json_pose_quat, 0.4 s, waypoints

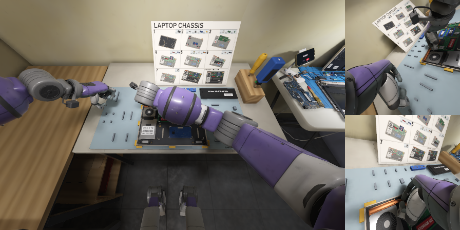R 491 66 15, 0 24 -97, 70 -69 -17, 0, tips 18 34 107, 19 53 107, 7 45 63, -10 43 56. L 473 290 83, 0 0 -100, -87 50 0, 11, tips 18 -28 106, 17 -66 108, 6 -44 74, -10 -40 66. Base. Head 0 60. Camera 161 0 511, 50 0 -87, 0 -100 0
{"right": {"position": [0.491, 0.066, 0.015], "rotation": [0.112, -0.919, -0.374, -0.046], "gripper": 0.000, "thumb": [0.018, 0.034, 0.107], "index": [0.019, 0.053, 0.107], "middle": [0.007, 0.045, 0.063], "ring": [-0.010, 0.043, 0.056]}, "left": {"position": [0.473, 0.290, 0.083], "rotation": [0.001, 0.500, -0.866, 0.001], "gripper": 0.011, "thumb": [0.018, -0.028, 0.106], "index": [0.017, -0.066, 0.108], "middle": [0.006, -0.044, 0.074], "ring": [-0.010, -0.040, 0.066]}, "base": [0.000, 0.000, 0.000], "head": [-0.001, 1.048]}

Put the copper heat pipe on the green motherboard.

{"right": {"position": [0.491, 0.066, 0.013], "rotation": [0.116, -0.918, -0.375, -0.050], "gripper": 0.007, "thumb": [0.018, 0.032, 0.106], "index": [0.017, 0.065, 0.108], "middle": [0.007, 0.043, 0.070], "ring": [-0.010, 0.042, 0.061]}, "left": {"rotation": [0.001, 0.496, -0.868, 0.000], "gripper": 0.012, "thumb": [0.017, -0.028, 0.106], "index": [0.018, -0.066, 0.108], "middle": [0.007, -0.044, 0.075]}, "base": [0.000, 0.000, -0.001], "head": [-0.017, 1.038]}
